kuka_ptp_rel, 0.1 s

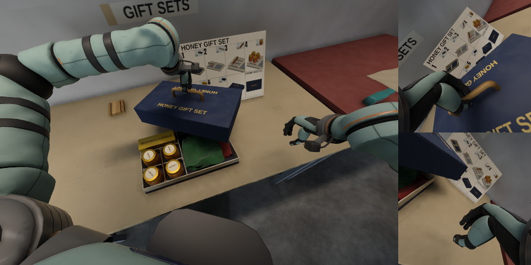R joints 47 66 -26 135 87 -103 83, 451 -200 141, 0 1 -100, 96 26 0, 22, tips 13 22 104, 18 57 105, 3 56 105. L joints 92 66 -66 112 98 -95 100, 543 161 207, -7 -6 -100, -100 -4 8, 5, tips 9 -30 104, 19 -46 105, 3 -49 105. Torso joints 199. Base. Camera 165 18 509, 55 16 -82, 22 -97 -4

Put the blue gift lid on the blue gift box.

L: PTP_REL {A1 0.23, A2 -0.09, A3 -0.14, A4 -0.01, A5 0.01, A6 -0.32, A7 0.69}
L: GRIP(0.0)
L: SET_middle({middle_x 0.1, middle_y -1.0, middle_z 0.5})
